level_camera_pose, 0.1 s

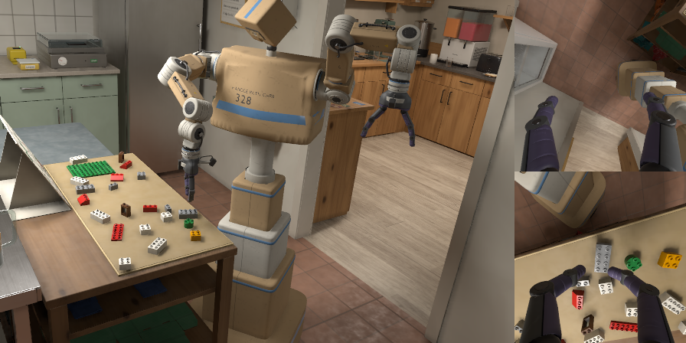R -167 743 1514, 0 100 1, 27 1 -96, 33, tips 0 -30 145, 0 19 144. L 444 448 1431, 0 100 0, -93 0 36, 126, tips 0 75 146, 0 -74 147. Base. Camera 831, 3 38 92, 100 -9 0
R458686628500600501527501404033t500500500i500500500 L611612608500600500407500536126t500500500i500500500 B500500500

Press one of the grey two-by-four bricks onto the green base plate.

R459691627499600500524500403043i500511503
